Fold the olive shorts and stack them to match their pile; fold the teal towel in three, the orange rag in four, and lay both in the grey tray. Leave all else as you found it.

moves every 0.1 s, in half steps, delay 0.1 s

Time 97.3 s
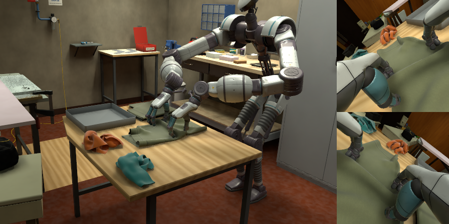C519 R493661693500600500421500439066t522517653i530602654m506605654e510590824 L520660653500600500585500553062t522481653i530400655m506396654e656587648

Rt500492500i500505500 Lt500510500i500494500
Lt500507500m500498501
Rt500501500i500499500m500499500 Lt500499500i500501500m500501500
Rt500507500i500497500 Lt500494500i500503500
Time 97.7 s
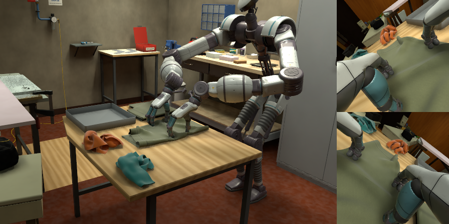C519 R493661693500600500421500439081t521506653i530609654m506607655e510590824 L520660653500600500585500553082t521494653i530391655m506392654e656587648

Rt501518500i500490500m500495499 Lt501482500i500510500m500505500
Rt501527498i499483499m500491499 Lt502471498i500517499m500509499
Rt502530496i499480499m500489499 Lt502467496i500521498m500511499
Rt501521496i500485498m500489499 Li500516498m500512499
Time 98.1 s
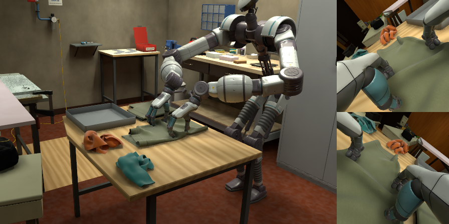C519 R493661693500600500421500439058t522522653i530599654m506602654e510590824 L520660653500600500585500553060t522480653i530401654m506397654e656587648

Rt500509498m500491499 Lt501489498m500509500
Rt499496501i500499500m500497500 Lt500502501i500502500m500503500
Rt499484503i500508501m500504501 Lt499516503i500492501m500496501
Rt499478503i500513501m500508501 Lt498523503i500487502m500492501
